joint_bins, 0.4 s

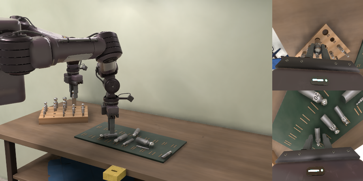R joints 92 2 -120 67 -63 13 0, 533 -14 46, 0 0 -100, -39 -92 0, 33. L joints 100 47 -125 64 -67 18 -61, 566 408 102, 0 0 -100, 17 -98 0, 23. Torso joints 810. Base. Camera -215 -1150 586, 60 76 -25, 79 -61 2

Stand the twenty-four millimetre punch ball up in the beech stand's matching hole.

126 128 128 126 129 128 129 76 125 128 128 127 130 128 128 0 128 128 128 128
